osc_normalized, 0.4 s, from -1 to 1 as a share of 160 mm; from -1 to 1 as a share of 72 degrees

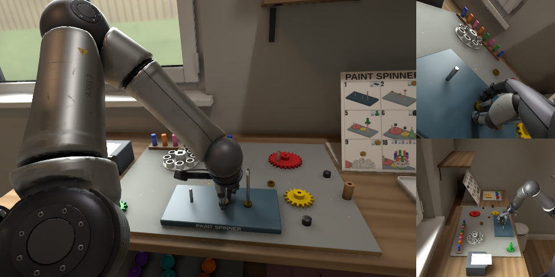R 312 -405 40, 3 4 -100, 85 -52 0, 28, tips 12 19 105, 20 59 105, 5 59 105, -8 34 55. Base. Camera -146 -245 435, 87 -25 -43, -30 -95 -6

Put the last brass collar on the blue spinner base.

[0.009, -0.027, 0.361, 0.001, 0.000, 0.014, 0.21, 0.003, -0.008, 0.000, 0.000, 0.007, 0.000, 0.000, 0.010, 0.003, 0.000, 0.000, 0.000, 0.000, 0.000, 0.000]
